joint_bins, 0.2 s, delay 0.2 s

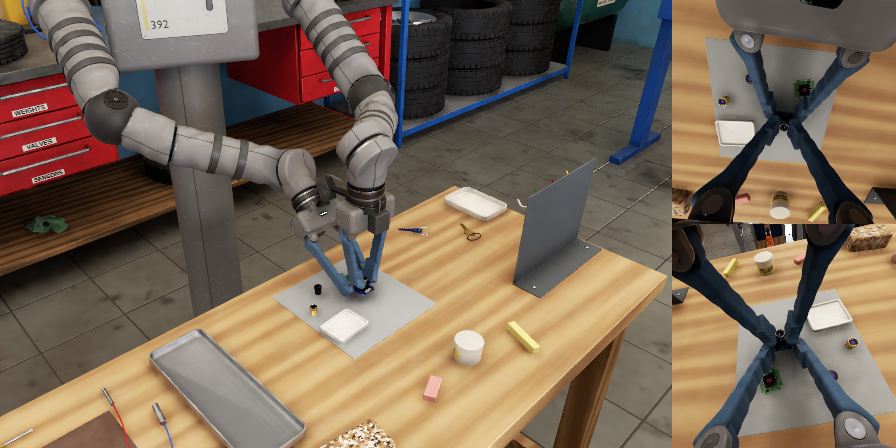R joints 59 -7 -103 66 27 -65 104, 592 210 742, 71 28 -64, 37 -93 0, 31. L joints 45 20 -38 71 82 -124 -90, 611 218 767, 0 0 -100, -35 94 0, 12. Camera 1438 -107 1414, -81 27 -52, 32 95 0

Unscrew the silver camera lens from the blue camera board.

128 128 128 128 128 128 128 0 126 125 134 128 124 125 210 0
